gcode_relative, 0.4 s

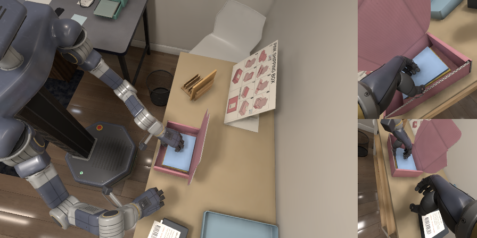R 497 -278 916, 0 0 -100, 68 73 0, 42, tips 15 19 124, 21 75 125, 4 76 125, -13 75 122, -28 78 110. L 539 -25 824, 6 -1 -100, -99 14 -6, 42, tips 15 -18 124, 21 -75 125, 4 -75 125, -12 -76 121, -28 -77 110. Base. Camera 563 -302 1753, -2 42 -91, 98 19 7

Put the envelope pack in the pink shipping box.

T1 G91 G1 X0.1 Y-0.4 Z-0.2 A0.0 B0.0 C0.0 S41.7
T2 G91 G1 X8.3 Y35.0 Z75.2 A0.2 B-0.4 C-3.5 S28.0
T2 M100 (thumb) 0.2 -5.4 0.0
T2 M100 (index) 0.0 4.5 0.0
T2 M100 (middle) 0.0 4.6 0.0
T2 M100 (ring) 0.0 6.1 0.0
T2 M100 (little) 0.1 4.9 0.0
